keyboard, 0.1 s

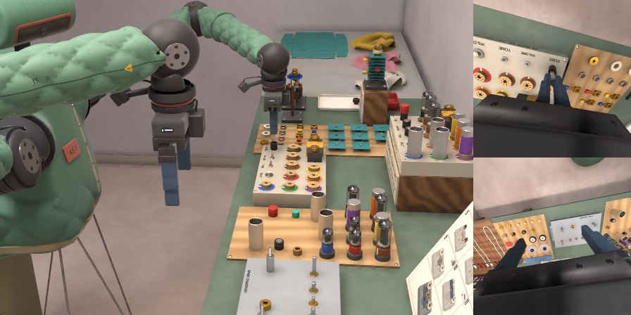R -104 446 879, 0 100 0, 7 0 100, 110. L 87 694 1671, 0 100 1, 13 -1 99, 8. Base. Camera 793, -1 42 91, 100 3 0

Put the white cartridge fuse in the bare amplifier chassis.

L> f2 x8
